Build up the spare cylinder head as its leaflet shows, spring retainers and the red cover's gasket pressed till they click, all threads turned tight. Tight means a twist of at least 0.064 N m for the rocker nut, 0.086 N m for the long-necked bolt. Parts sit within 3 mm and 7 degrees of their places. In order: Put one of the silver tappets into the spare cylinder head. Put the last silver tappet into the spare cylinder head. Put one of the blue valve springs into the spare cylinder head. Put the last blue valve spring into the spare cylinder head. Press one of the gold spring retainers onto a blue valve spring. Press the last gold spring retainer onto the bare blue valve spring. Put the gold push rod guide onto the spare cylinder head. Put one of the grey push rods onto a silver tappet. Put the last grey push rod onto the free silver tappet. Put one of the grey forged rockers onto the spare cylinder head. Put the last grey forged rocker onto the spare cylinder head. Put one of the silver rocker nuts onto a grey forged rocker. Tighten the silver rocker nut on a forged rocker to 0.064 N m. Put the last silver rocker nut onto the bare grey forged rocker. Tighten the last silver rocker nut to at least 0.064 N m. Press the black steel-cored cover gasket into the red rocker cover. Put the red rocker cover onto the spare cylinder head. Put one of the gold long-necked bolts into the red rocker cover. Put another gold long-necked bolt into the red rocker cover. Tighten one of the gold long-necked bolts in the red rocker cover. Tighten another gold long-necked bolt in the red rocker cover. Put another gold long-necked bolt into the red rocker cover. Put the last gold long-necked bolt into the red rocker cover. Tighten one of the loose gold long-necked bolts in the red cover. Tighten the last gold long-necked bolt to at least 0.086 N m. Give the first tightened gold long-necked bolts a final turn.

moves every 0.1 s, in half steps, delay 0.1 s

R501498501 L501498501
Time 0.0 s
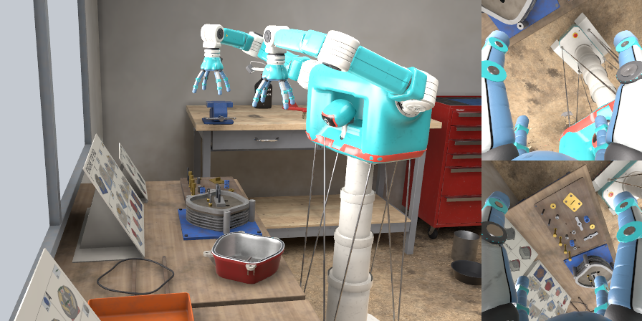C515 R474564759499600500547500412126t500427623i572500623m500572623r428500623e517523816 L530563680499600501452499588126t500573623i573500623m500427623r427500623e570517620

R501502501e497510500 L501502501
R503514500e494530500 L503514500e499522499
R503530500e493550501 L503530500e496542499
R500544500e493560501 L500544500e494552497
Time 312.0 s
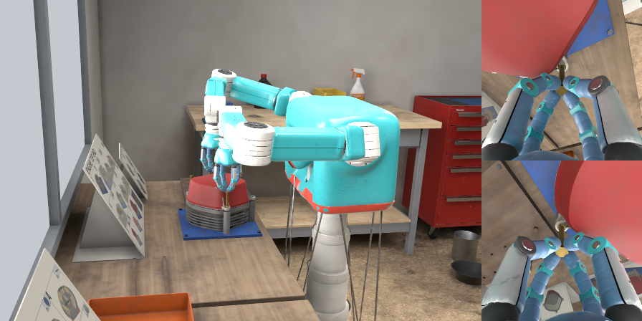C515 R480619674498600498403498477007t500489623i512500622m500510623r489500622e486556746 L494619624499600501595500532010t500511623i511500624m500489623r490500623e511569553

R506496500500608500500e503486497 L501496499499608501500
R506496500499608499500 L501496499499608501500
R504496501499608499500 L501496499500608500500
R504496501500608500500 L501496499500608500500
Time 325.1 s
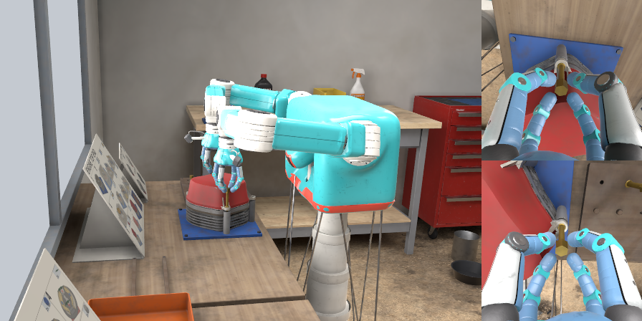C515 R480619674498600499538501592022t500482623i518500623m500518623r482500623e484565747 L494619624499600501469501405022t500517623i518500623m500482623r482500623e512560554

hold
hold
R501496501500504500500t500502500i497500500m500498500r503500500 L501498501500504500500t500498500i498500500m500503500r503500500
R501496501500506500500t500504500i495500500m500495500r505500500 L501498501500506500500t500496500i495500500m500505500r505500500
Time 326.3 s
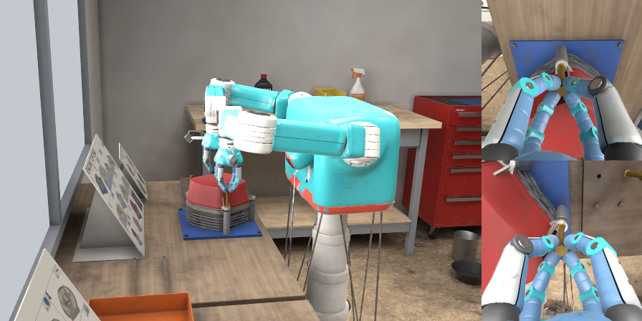C515 R480620674499600499575502566009t500487623i512500624m500510622r490500623e484564747 L494620624499600501430500428008t500510622i510500623m500489623r489500623e512562554

R501496501500602500500t500521487i470500477m500473480r529500477 L503496500500604500500t500481487i471500477
R500496503500604500500t500523485i467500474m500471477r531500474e501490501 L504496501499604501500
R501496504500604500500t500525482i465500470m500469473r534500470 L504496501499604501500
R501496504500604500500 L504496501500604500500t500479485i469500474m500533473r534500472
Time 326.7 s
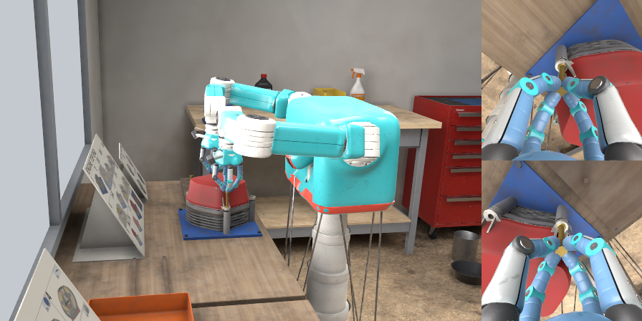C515 R480620674499600499600501494007t500488623i511500623m500509622r491500623e484563747 L494620624499600501400499499007t500510622i510500623m500490623r489500623e512564553

R501496504500604500500 L504496501500604500500t500478484i468500472m500534471r535500470
R503496506500602500500t500524483m500469474e503488503 L506496500499604501500
R503496506500602500500 L504496499499604501500
R503496506500604500500 L504494499499604501500
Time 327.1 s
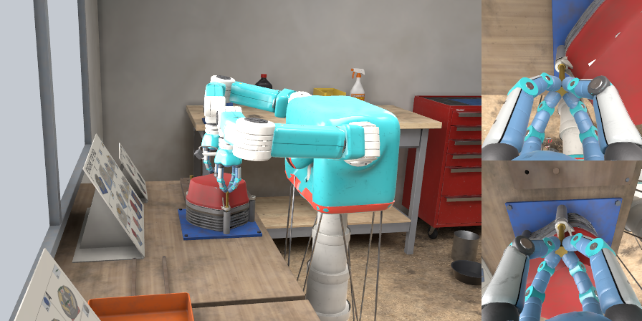C515 R480620674498600498567500426007t500488622i511500623m500509622r491500623e485561747 L494620624499600501429499570007t500510622i510500622m500490623r489500623e512566553

R504496507500604500500 L504494499499604501500
R506496506501604499500e503486503 L504496499500604500500
R506496506501604499500 L504496499500604500500
R506496506501602499500 L504494499499604501500
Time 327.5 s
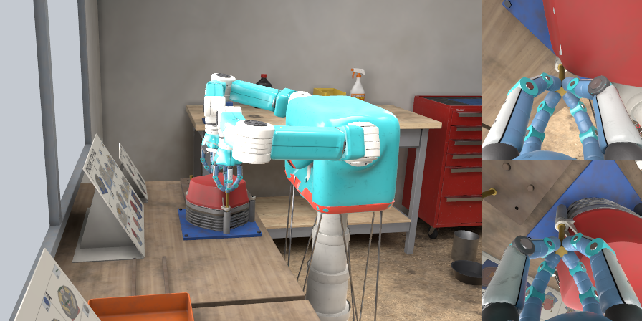C515 R480620674498600499494498400007t500489622i511500623m500510622r491500623e485559747 L494620624500600501499499600007t500510622i510500623m500490623r489500623e512568553

R508496506499602499500 L504494499499604501500
R507496504500604500500 L503496497499606501500
R507496504501604499500 L503496497499606501500
R508496503501602499500e503484500 L503494497499604501500
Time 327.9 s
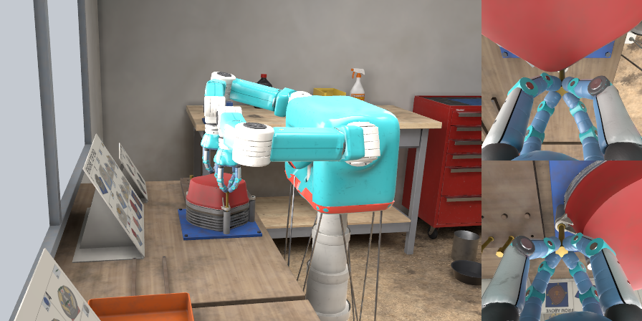C515 R480620674498600499426498433007t500489622i511500623m500510622r491500623e485558746 L494620624499600501571500571007t500510622i510500623m500490623r489500623e511569553

R508496503499604499500 L503494497500604500500
R508496503499604499500 L503496497500600500500e501500496
R508496503500602497500 L503496497499582501500
R508496500501600499500 L503494497499564501500
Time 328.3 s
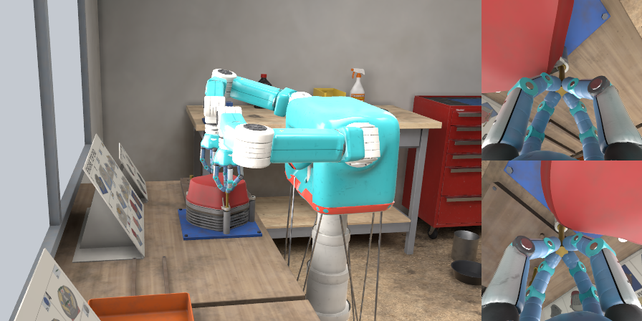C515 R480620674499600498400499504007t500489622i511500623m500509622r491500623e486556746 L494620624499600501600501507007t500510622i510500623m500490623r489500623e511569553

R508496500500580500500 L500494497499556501500
R507494502500556500500 L500496497500552500500
R507496502500536500500 L501496499500538500500i467499471m499534471
R506496500500522500500e500492497 L501494499500526500500
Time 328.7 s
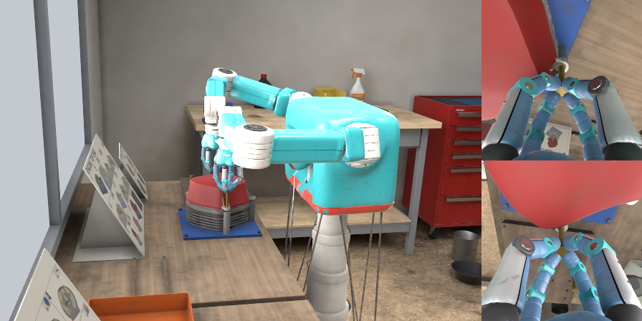C515 R480620674498600499413499549007t500489622i511500623m500509622r491500623e486555746 L494620624500600501596501471007t500510622i511500623m500490623r489500623e511570553

R507494502499516499500 L501494499499520501500
R506496500500516500500 L501496499500518503500
R506496500500516500500 L501496499500518500500
R506494500500516500500 L501496499500518500500
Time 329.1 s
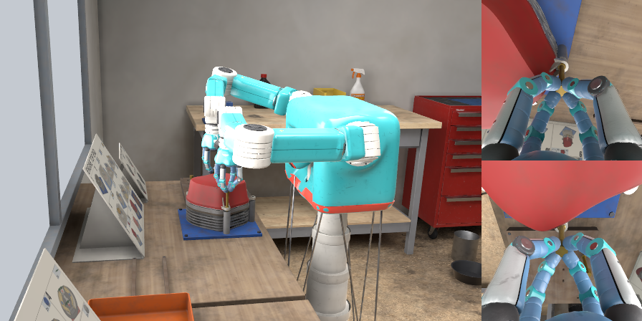C515 R480620674498600499419499559007t500489622i511500623m500509622r491500623e486554746 L494620624499600501591501458007t500510622i511500623m500490623r490500623e511570553

R506496500500516500500i465499470r534499469 L501496499500518500500
R506496500501516499500 L501494499500520500500
R506494500501516499500 L501494499499520501500i466499471m499534471r534499471
R506494500500516500500 L501496499499518501500
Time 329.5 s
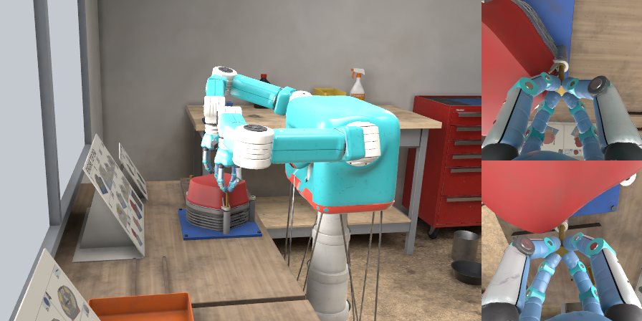C515 R480620674499600499427500568007t500489622i511500623m500509622r491500623e486554746 L494620624499600501584501445007t500510622i511500623m500490623r490500623e511570553

R506496500500516500500 L501496499500518500500
R506496500500516500500 L501494499500518500500
R506494500500516500500 L501496499500518500500
R506494500500516500500 L503496500499520501500i466499470m499534471r533499472
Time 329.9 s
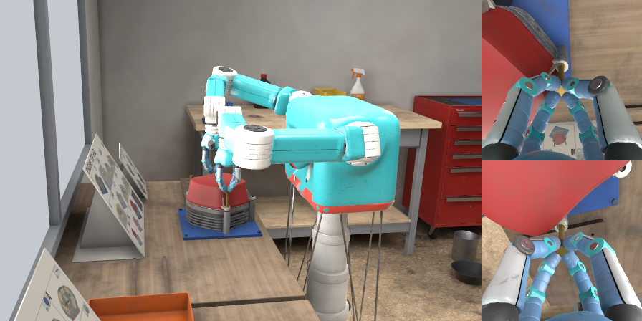C515 R480620675498600499435500576007t500489622i511500623m500509622r491500623e486554746 L494620624500600501576501435007t500510622i511500623m500490623r490500623e511570553

R507496499500516500500i465499469m500470475r534499469 L503496500499520501500
R503496500500498500500i465499469r534499469 L503498500500496500500
Ri465499469m501471476r534499469
Ri465499469r534499469
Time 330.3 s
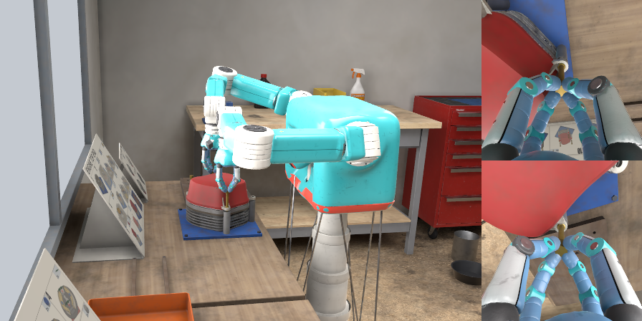C515 R480620675498600499437500577007t500488622i511500623m500509622r491500623e486554746 L494620624499600501575501434007t500510622i511500623m500490623r490500623e511570553

Ri465499469r534499469
Ri465499469r534499469
R503496500500504500500i465498469m501471476r534498469
R503496500500520500500i465498469m501471476r534498469
R503496500500540500500i465498469m501471476r534498469
R503496500500548500500i464498469m501471477r534498469
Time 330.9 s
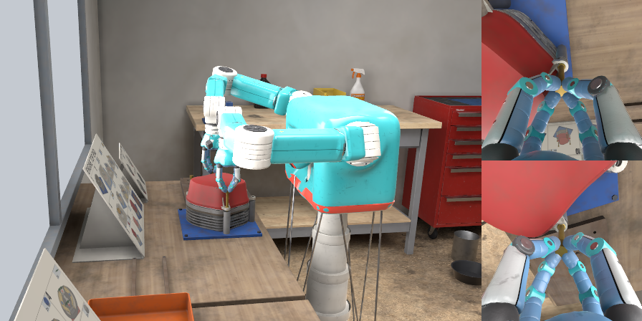C515 R480620675499600499445500583006t500488623i511500623m500508622r491500623e486554746 L494620624499600501575501434007t500510622i511500623m500490623r490500623e511570553

R504496499500546500500i465498470m501473479r533498470
R504496496500530500500i466498470m501474479r533498470
Ri466498470m501474479r533498470
Ri466498470r533498470
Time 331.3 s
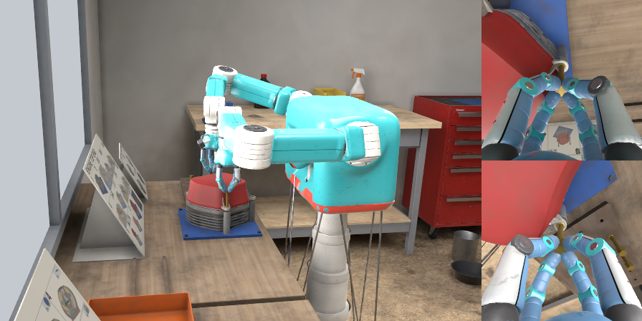C515 R480620675499600499468500595006t500487623i510500623m500507621r492500622e486553746 L494620624499600501575501434007t500510622i511500623m500490623r490500623e511570553

Ri466497471m501475480r533497471 Li466499470r533499472
R503496500500500500500i466497471m501475480r533497471 Li466499470r533499472
Rt500526482i466497471m501475480r533497471 Li466499470r533499472
Ri466497471m501475481r532497471 Li466499470r533499472
Ri466497471m501475481r532497471 Li466499470r533499472
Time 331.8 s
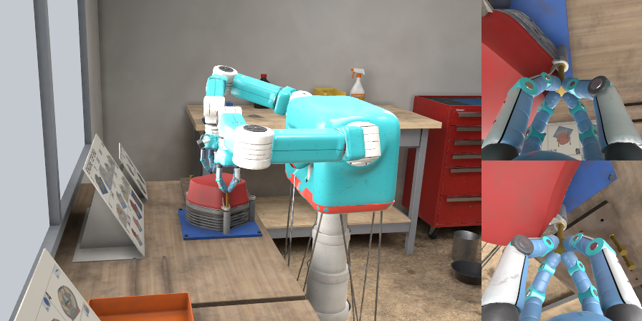C515 R480620675499600499467501595007t500486623i511500623m500507621r492500622e486553746 L494620624499600501575501434007t500510622i511500623m500490623r490500623e511570553

Rt500523485i470498476m501478484r529498476 Lt500481487i470499475m500530476r529499477
Rt500510495i486498492m500490494r514498492 Lt500492495i486499492m500514492r514499492
Rt500499500i501500500m500501500r499500500 Lt500501500i501500500m500499500r499500500
Rt500498500i502500500m500502500r498500500 Lt500502500i501500500m500498500r498500500
R501498499t500498500i502500500m500503500r497500500 Lt500503500i502500500m500498500r498500500
Rt500497499i503500499m500503499r497500499 Lt500503500i503500500m500497500r497500500
Rt500496500i505500500m500508501r492500500 Lt500506500i506500499m500493499r493500499
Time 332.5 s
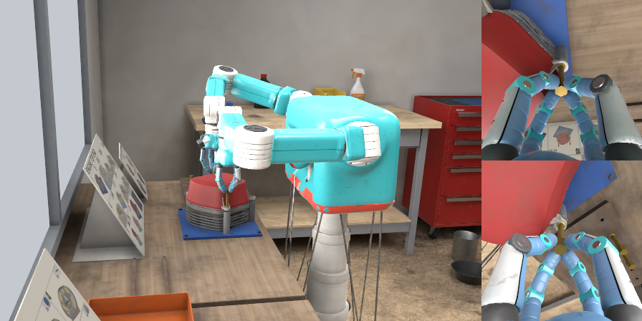C515 R480620675499600499468500595013t500484623i514500623m500510621r488500623e486553746 L494620624499600501575501434014t500513622i513500623m500486624r487500623e511570553

Rt500498500i505500500r492500500 Lt500505501i506500500r494500500
Rr494500500 Li504500500m500496500r496500500
Rm500503501r498500500 Lm500497501
Rm500502501
